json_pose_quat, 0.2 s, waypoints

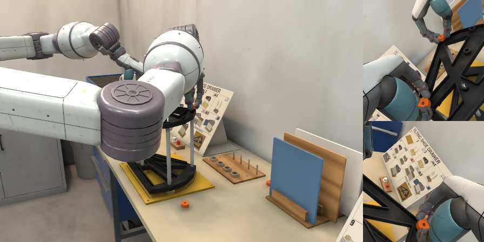R 807 -20 275, -1 -1 -100, 75 66 -1, 13, tips 19 41 152, 34 75 155, 8 75 153. L 676 159 275, 0 1 -100, -95 30 1, 13, tips 23 -42 152, 33 -76 154, 8 -75 153. Base. Camera 330 -981 547, 40 87 -30, 91 -42 -1
{"right": {"position": [0.807, -0.020, 0.275], "rotation": [0.002, -0.414, -0.910, 0.004], "gripper": 0.013, "thumb": [0.019, 0.041, 0.152], "index": [0.034, 0.075, 0.155], "middle": [0.008, 0.075, 0.153]}, "left": {"position": [0.676, 0.159, 0.275], "rotation": [0.002, -0.592, 0.806, 0.006], "gripper": 0.013, "thumb": [0.023, -0.042, 0.152], "index": [0.033, -0.076, 0.154], "middle": [0.008, -0.075, 0.153]}, "base": [0.000, 0.000, 0.000]}

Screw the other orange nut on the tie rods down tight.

{"right": {"position": [0.808, -0.019, 0.275], "rotation": [-0.001, -0.575, -0.818, 0.003], "gripper": 0.000, "thumb": [0.025, 0.060, 0.146], "index": [0.032, 0.063, 0.151], "middle": [0.008, 0.068, 0.151]}, "left": {"position": [0.677, 0.160, 0.275], "rotation": [-0.001, -0.431, 0.902, 0.001], "gripper": 0.000, "thumb": [0.024, -0.069, 0.142], "index": [0.031, -0.062, 0.149], "middle": [0.008, -0.061, 0.148]}}
